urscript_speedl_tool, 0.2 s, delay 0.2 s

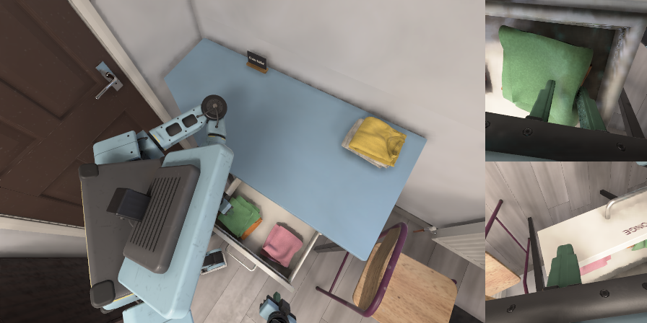R 23 948 -132, 2 91 41, -78 -24 58, 0. L -170 1007 193, 23 96 -15, -71 27 65, 32. Base. Camera 1746, -10 92 38, 99 10 0

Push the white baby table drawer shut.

speedl(in_tool([0.000, 0.000, 0.000, 0.00, 0.00, 0.00]), a=5) # right
rq_move(255) # right
speedl(in_tool([-0.010, -0.009, -0.067, -0.04, 0.03, -0.01]), a=5) # left
rq_move(174) # left
set_base([0.000, 0.000, 0.00])
